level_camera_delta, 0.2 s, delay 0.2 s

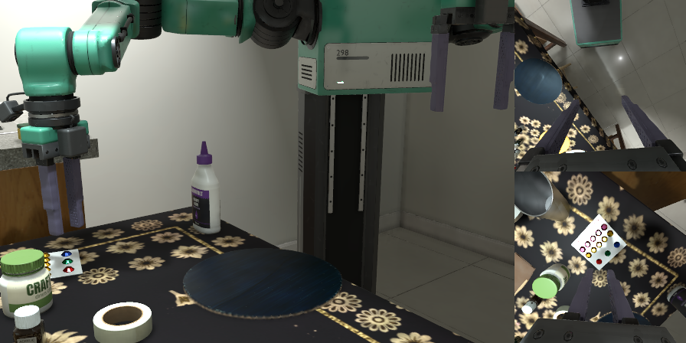R -267 244 708, 2 100 1, 48 -1 88, 26. L 279 82 711, 0 100 0, 98 0 17, 80. Camera 980, 0 24 97, 100 1 0

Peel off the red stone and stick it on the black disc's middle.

R494526497499480501500 L500500500
